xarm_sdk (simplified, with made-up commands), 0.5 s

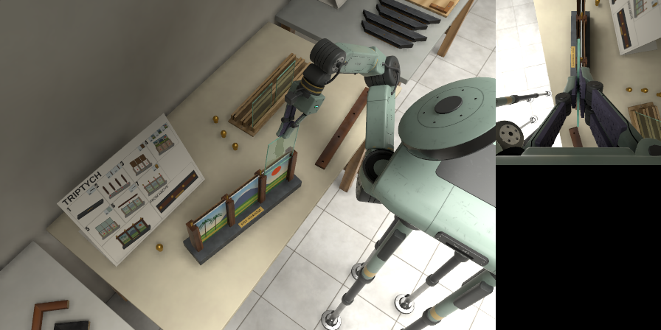R 504 115 360, 11 49 -86, 98 -22 0, 3. Base. Camera 154 764 1360, 32 -42 -85, -80 -60 0
arm.set_servo_cartesian([504.0, 115.3, 359.9, 179.9, -30.3, 77.2])
arm.set_gripper_position(18)
base.move(0.0, 0.0, 0.0)

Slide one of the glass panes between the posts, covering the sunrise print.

arm.set_servo_cartesian([506.1, 123.9, 321.7, 179.8, -27.4, 77.3])
arm.set_gripper_position(0)
base.move(0.1, -0.2, 0.0)
